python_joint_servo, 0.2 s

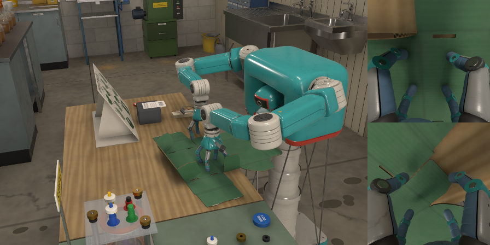R joints 70 47 -68 122 -101 84 84, 359 -117 34, 0 13 -99, -100 -6 -1, 86, tips 0 -50 123, 50 0 123, 0 50 123, -50 0 123. L joints 81 37 -80 106 -98 82 133, 403 82 14, 1 0 -100, 67 74 0, 73, tips 0 46 123, 52 0 122, 0 -41 122, -43 0 122. Torso joints 373. Base. Camera 899 1222 777, -29 -86 -43, -94 34 -3
right.servo_j([1.213, 0.821, -1.178, 2.136, -1.768, 1.472, 1.466])
right.gripper.move(0.086)
right.move_thumb(0.000, -0.050, 0.123)
right.move_index(0.050, 0.000, 0.123)
right.move_middle(0.000, 0.050, 0.123)
right.move_ring(-0.050, 0.000, 0.123)
left.servo_j([1.415, 0.641, -1.391, 1.844, -1.710, 1.426, 2.323])
left.gripper.move(0.073)
left.move_thumb(0.000, 0.046, 0.123)
left.move_index(0.052, 0.000, 0.122)
left.move_middle(0.000, -0.041, 0.122)
left.move_ring(-0.043, 0.000, 0.122)
torso.move(0.373)
base.move(0.000, 0.000, 0.000)

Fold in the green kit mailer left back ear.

right.servo_j([1.192, 0.797, -1.207, 2.107, -1.806, 1.464, 1.466])
right.gripper.move(0.087)
right.move_index(0.051, 0.000, 0.123)
left.servo_j([1.397, 0.638, -1.406, 1.836, -1.734, 1.408, 2.316])
left.gripper.move(0.083)
left.move_thumb(0.000, 0.049, 0.123)
left.move_index(0.048, 0.000, 0.123)
left.move_middle(0.000, -0.048, 0.123)
left.move_ring(-0.048, 0.000, 0.123)
